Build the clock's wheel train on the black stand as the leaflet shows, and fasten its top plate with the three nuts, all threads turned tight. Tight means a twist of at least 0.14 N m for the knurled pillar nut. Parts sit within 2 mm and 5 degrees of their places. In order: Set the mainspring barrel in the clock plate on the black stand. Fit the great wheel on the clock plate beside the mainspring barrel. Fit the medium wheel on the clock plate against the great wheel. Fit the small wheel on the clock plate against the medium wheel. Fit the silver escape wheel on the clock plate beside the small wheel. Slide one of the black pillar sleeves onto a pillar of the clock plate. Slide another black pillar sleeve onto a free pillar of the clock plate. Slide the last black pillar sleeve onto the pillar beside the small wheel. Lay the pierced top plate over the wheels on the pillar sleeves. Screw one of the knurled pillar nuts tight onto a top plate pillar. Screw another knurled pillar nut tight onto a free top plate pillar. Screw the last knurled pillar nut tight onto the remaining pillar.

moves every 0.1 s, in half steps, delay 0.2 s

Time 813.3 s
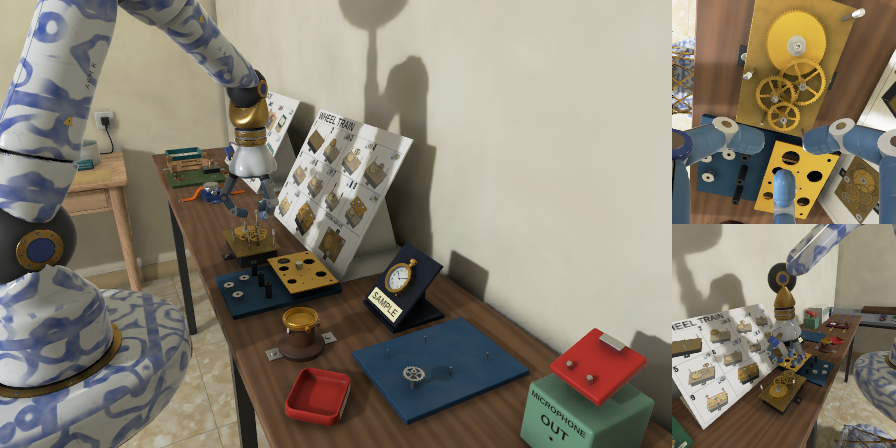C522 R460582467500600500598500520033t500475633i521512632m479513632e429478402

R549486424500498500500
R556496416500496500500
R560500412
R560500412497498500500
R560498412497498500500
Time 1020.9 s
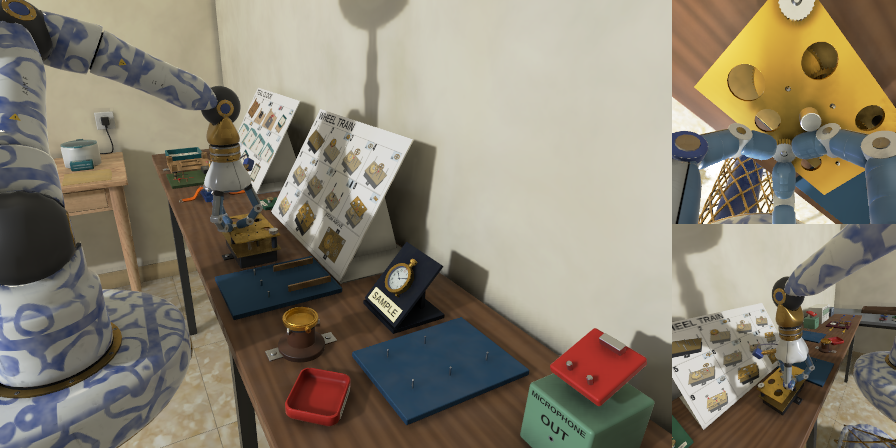C522 R445593472500600500568500427014t500485633i513508634m487507634e383498431

R500502500500502500500i495497496
R500502500500514500500e492510506
R498502499500528500500t500502499
R497502500500536500500
R500502500500536500500m503497498
R500502500500536500500t500503499i493499496
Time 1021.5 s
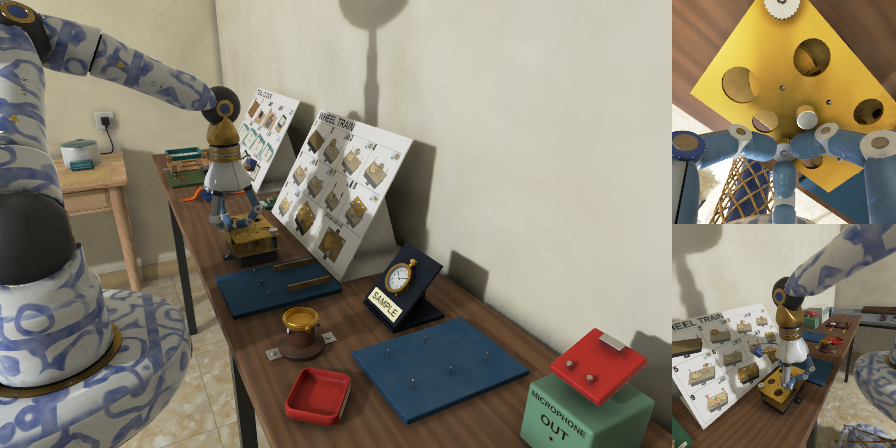C522 R445594472500600500554500416013t500485631i514506632m488508632e382500432

R500502500500536500500i492499496m503495497
R500502500500536500500m503494497
R498502499500538500500e488518508
R498502499500538500500
R499504502500536500500
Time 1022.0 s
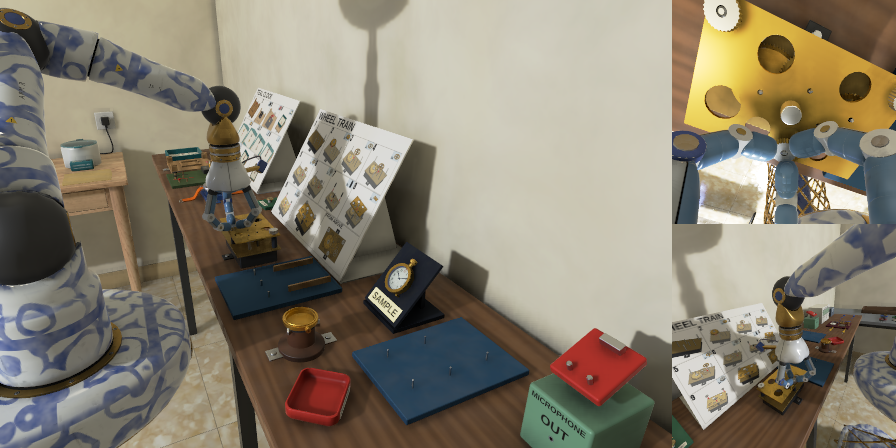C522 R445593472500600500527500404013t500485631i514505632m488509632e379503434

R500504500500536500500i491501496m503494497
R500504500500536500500t500504498i490501495m504493496
R498504499499536502500
R498504499499538502500t500505498i488501495m506491495
R498504499500538500500t500505497i486502494m506491494e490520510
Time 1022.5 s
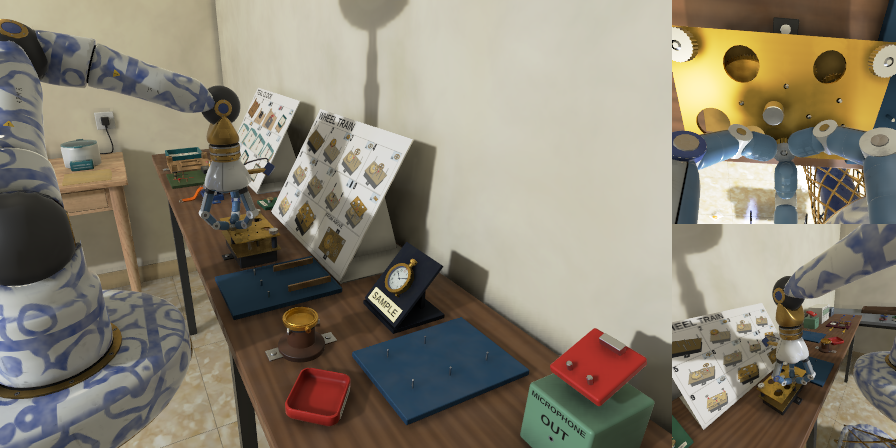C522 R445593472500600500494500400014t500485631i515504632m488509632e377506435

R497504500500534500500t500506497i485502493m507490494
R497504500500522500500m507489493
Rt500507496i483503492m508488492
hold
Rt500508495i481503490m509486491
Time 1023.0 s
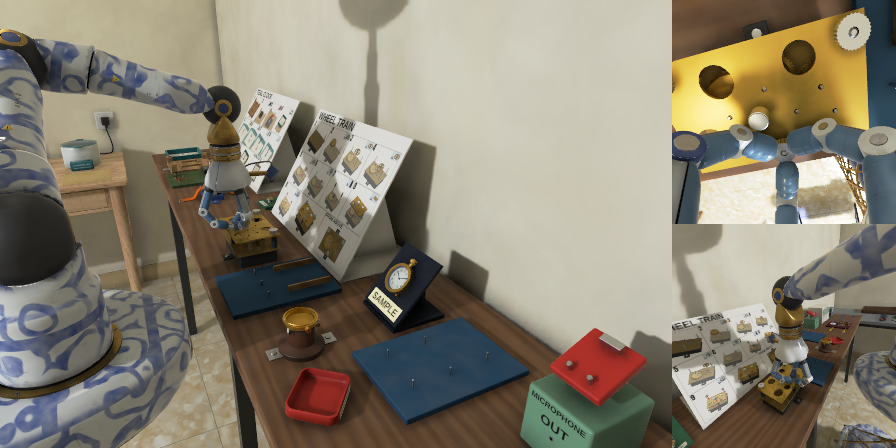C522 R445593472500600500468501405014t500486632i515503632m488510632e376509437

Rt500506497i486499493m508492494
Rt500502499i495500498m503496498
Rt500499500i501500500m499500500
Rt500498500i501501500m499501500
Rt500498500i502502500m498501500
Rt500497500i502502500m497502500
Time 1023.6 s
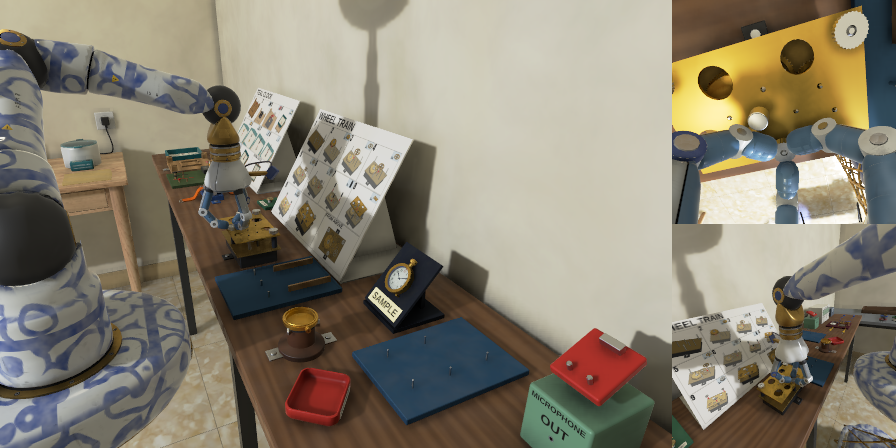C522 R445593472500600500468500405014t500485631i516502632m488510631e376509437

Rt500494500i505505500m494503500
Rt500494501i505507501m494502501
Ri503506501m495500501
Ri500504501
Ri499502500
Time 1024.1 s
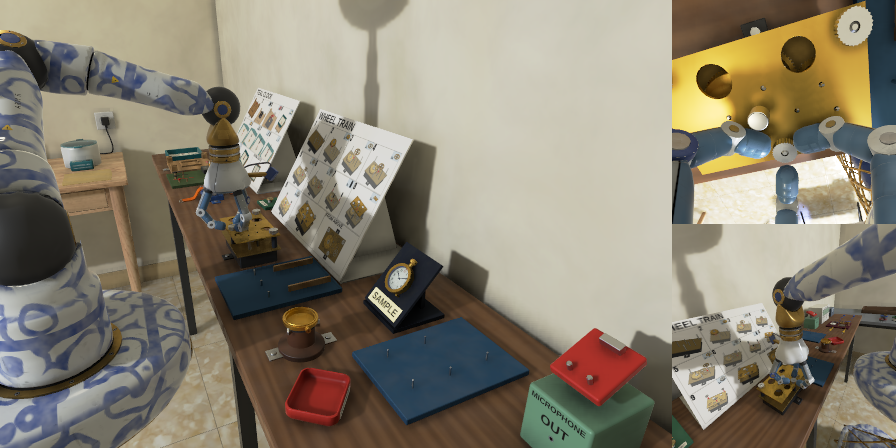C522 R445594472500600500468500405027t500478632i521508632m482512632e375509437

R501496498500492500500
R501492498500480500500
R500488500500462500500
R500482500500446500500
R500478500500434500500
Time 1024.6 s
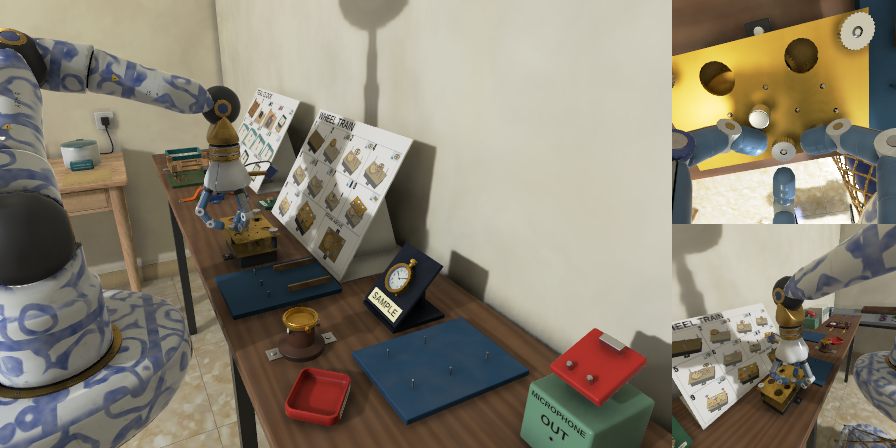C522 R445593472500600500478500402029t500477633i520511633m481511632e377507435

R500476500500428500500e512472482
R500476500500428500500
R500476500500428500500
R498476499500428500500
R497478497500428500500
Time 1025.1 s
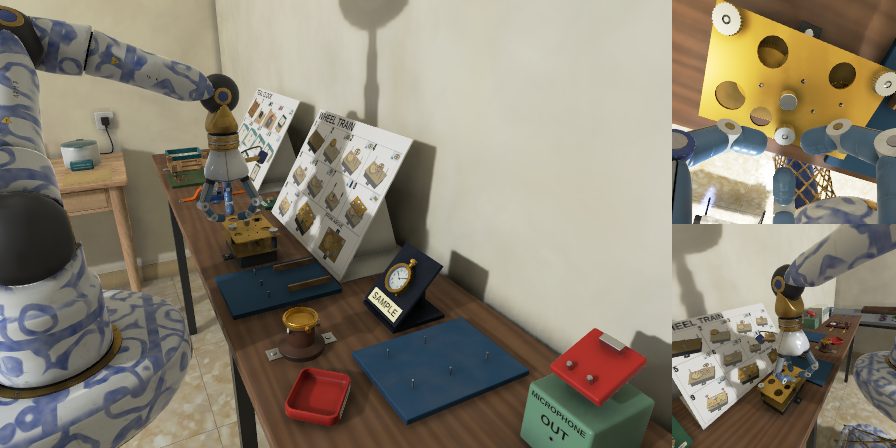C522 R445587472500600500541500409029t500477633i520511633m481511632e381498430

R495478496500428500500e515470476
R495478496500428500500e515472476
R493480496500426500500e518472471
R491480495500426500500e520472470
R489478494499428502500
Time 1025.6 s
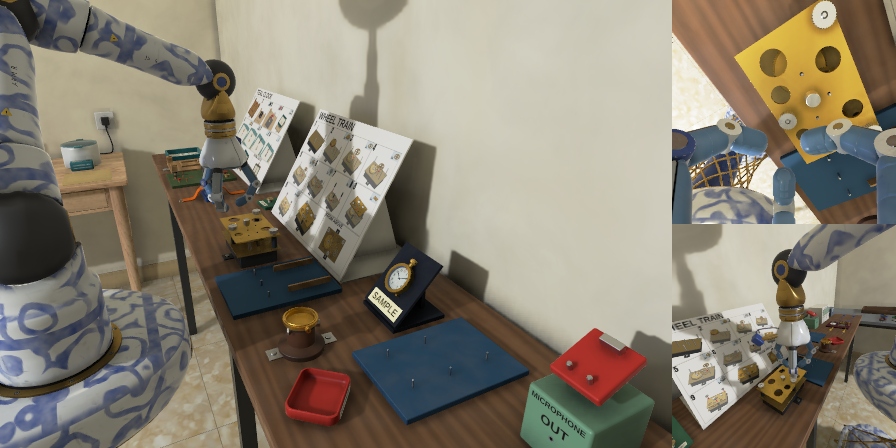C522 R443580471500600500593500463029t500477633i520511633m481511632e385489422

R488480495499428502500
R488482495500428500500
R488482493500428500500
R486482491500428500500e518478468
R487482494499428502500e517482470
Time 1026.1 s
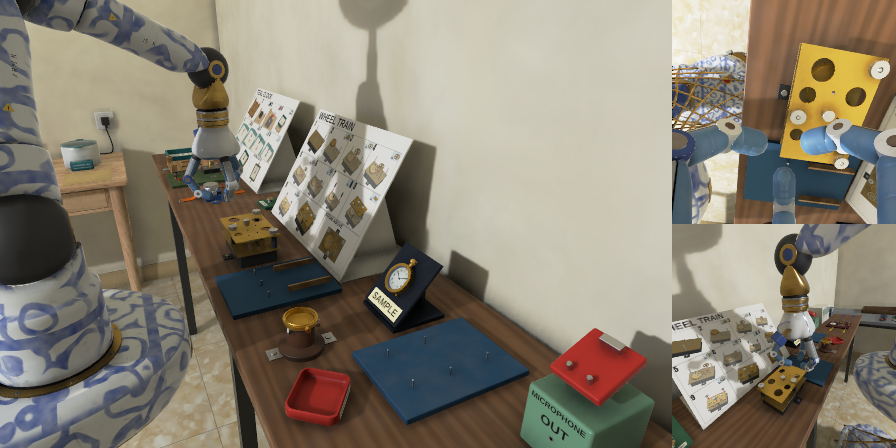C522 R440575470500600500595500531029t500477633i520511633m481511632e391482412

R487482494499428502500e520482470
R488482493500428500500e521482468
R486480491500428500500e521484468
R485480493499428502500e521486471
R487484494499432502500e519488477
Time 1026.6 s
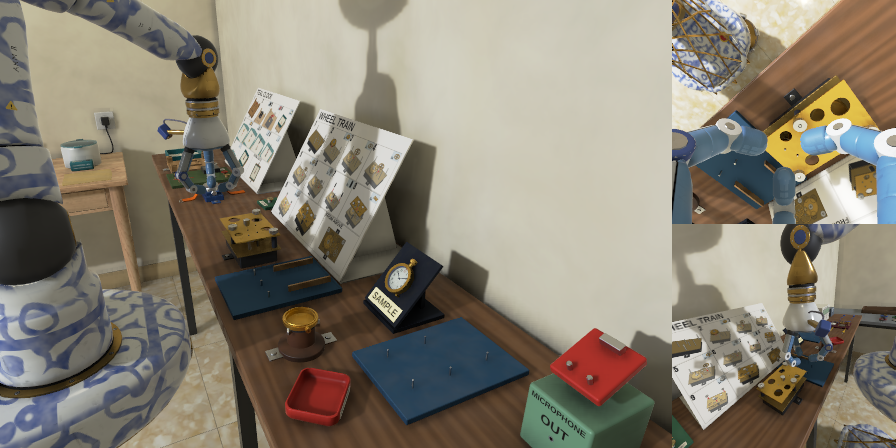C522 R437570468501600500559499580029t500477633i520511633m481511632e397477404

R489486494500440500500e515492479
R493488496500456500500
R494492498500472500500
hold
hold
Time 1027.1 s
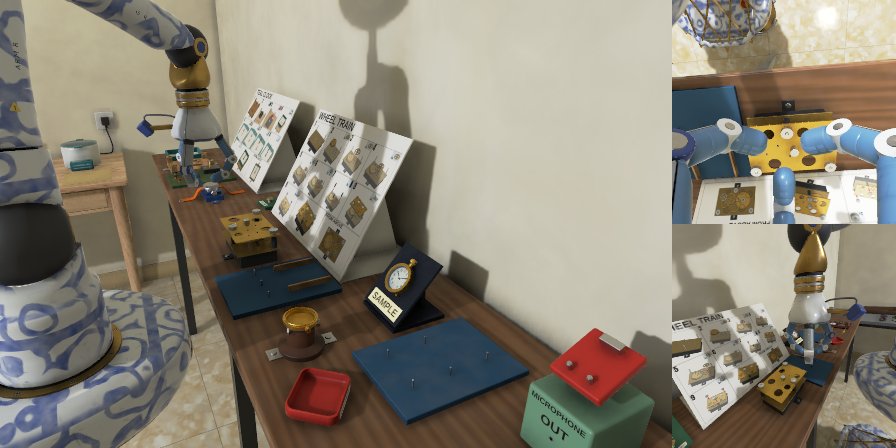C522 R434566467500600500508500600029t500477633i520511633m481511632e400474398

R500500500499500502500
hold
hold
hold
hold
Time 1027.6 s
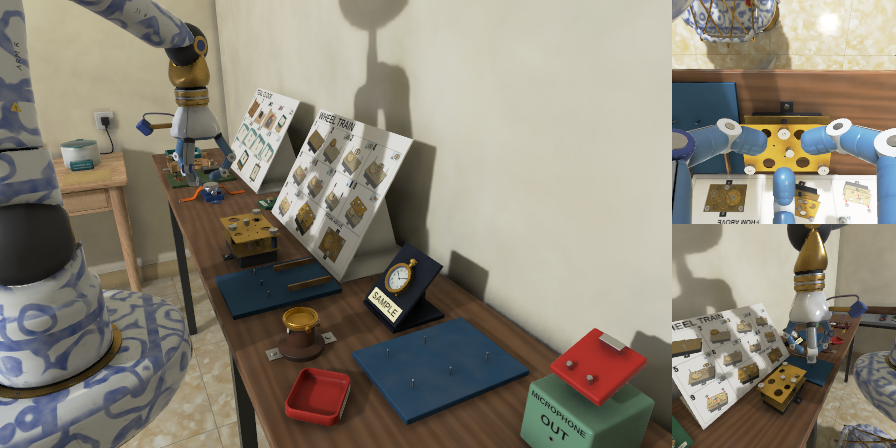C522 R434566467500600500506500600029t500477633i520511633m481511632e400474398

hold
hold
hold
hold
hold
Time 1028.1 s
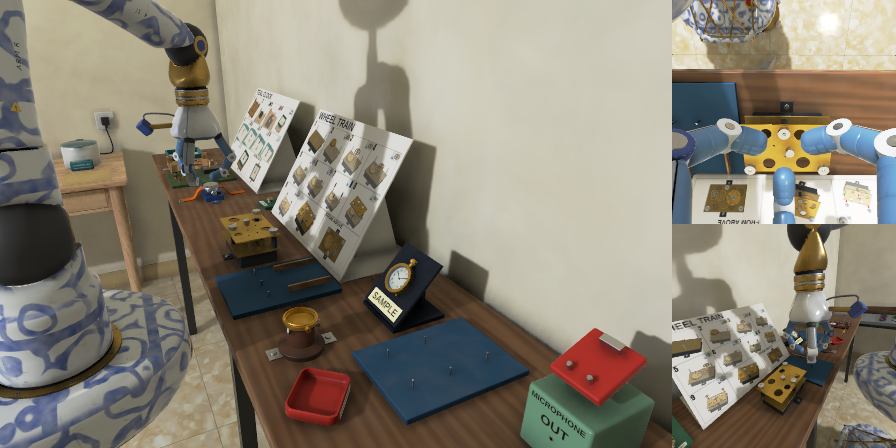C522 R434566467500600500507500600029t500477633i520511633m481511632e400474398

hold
hold
hold
hold
hold
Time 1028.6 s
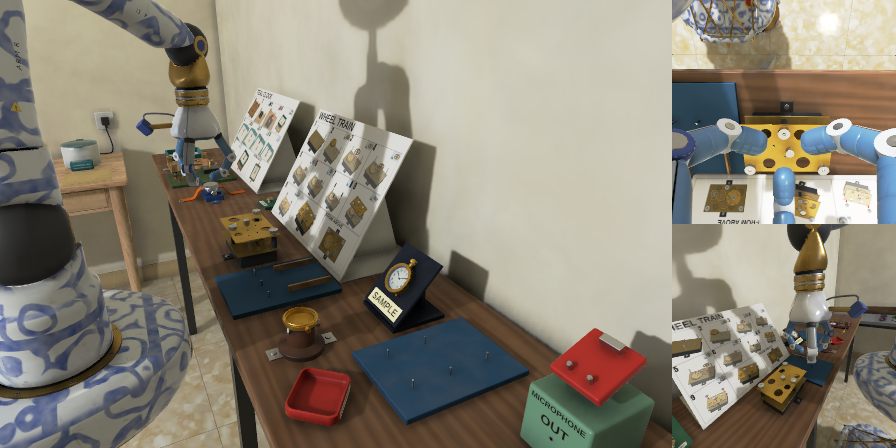C522 R434566467500600500507500600029t500477633i520511633m481511632e400474398

done
